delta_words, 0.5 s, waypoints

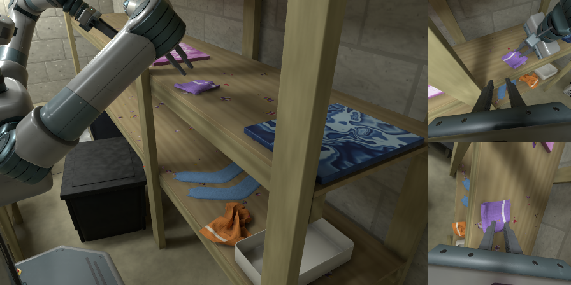R -98 319 1144, 50 81 31, 69 -59 43, 24. L -319 249 1225, 75 64 14, 18 0 -98, 36. Base. Camera 878, 0 47 88, 100 0 0

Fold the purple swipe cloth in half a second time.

R right 74 down 32 away 20 tipnear 16 ccw 7 tipleft 32 close 3 L right 1 B500500500
